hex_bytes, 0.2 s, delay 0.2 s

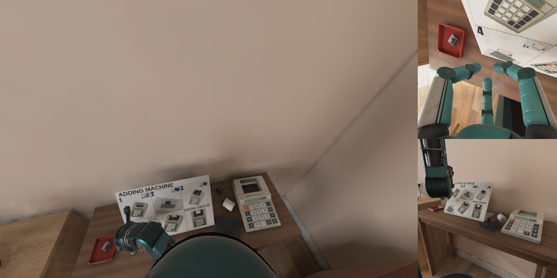R -322 713 126, -32 94 12, 94 33 -6, 27, tips 0 -22 152, 19 11 152, -18 11 152. Base. Head 3 45. Camera 858, 0 70 71, 100 0 0

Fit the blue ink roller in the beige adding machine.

9429C773079A7F78FBD11800800800800800800800800800800800800800800
